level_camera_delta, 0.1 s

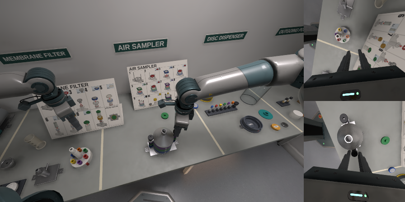R 120 525 296, 0 100 0, 18 0 98, 31. L -357 496 310, 0 100 0, -69 0 72, 31. Base. Camera 674, 0 73 69, 100 0 0

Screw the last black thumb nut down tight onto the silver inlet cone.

R500500500500499500500 L500500500500500500500 B500500500
